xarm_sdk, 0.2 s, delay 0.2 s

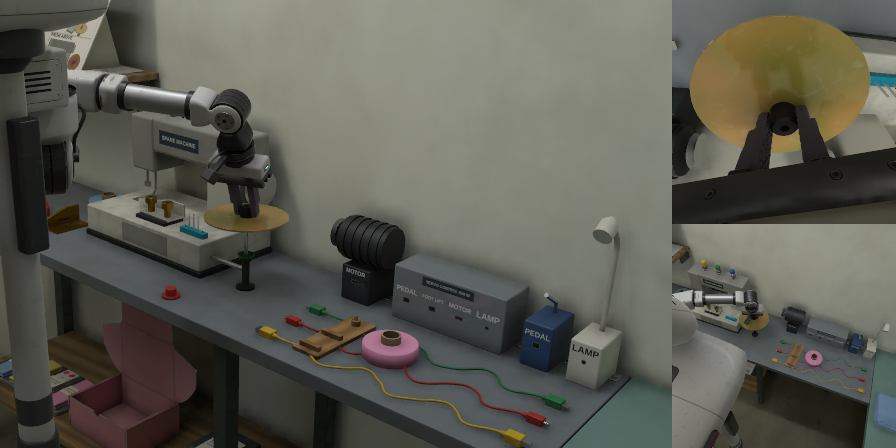R 718 16 172, 32 11 -94, -33 94 -1, 26. Base. Camera -464 -1099 708, 75 57 -33, 61 -79 5
arm.set_servo_cartesian([717.6, 15.9, 171.6, -179.7, 19.9, -160.8])
arm.set_gripper_position(199)
base.move(0.0, 0.0, 0.0)

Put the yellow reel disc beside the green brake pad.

arm.set_servo_cartesian([716.8, 15.3, 157.0, -180.0, 19.6, -160.9])
arm.set_gripper_position(153)
